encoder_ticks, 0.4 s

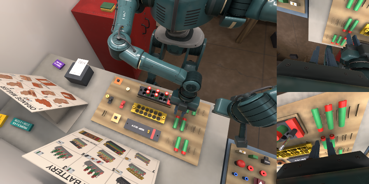R joints 84 -10 -102 77 -110 78 -88, 438 137 58, 28 0 -96, 1 100 0, 23. L joints 115 50 -119 96 -64 92 39, 424 277 182, -29 0 -96, -1 -100 0, 23. Torso joints 398. Base. Camera 663 97 701, -37 -26 -89, -38 92 -11
3007,1933,892,2925,798,2941,1049,23,3353,2614,691,3138,1318,3095,2491,23,398,0,0,2048

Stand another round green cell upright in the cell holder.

3003,1934,888,2924,794,2936,1050,23,3353,2614,691,3138,1318,3095,2491,23,398,0,0,2048
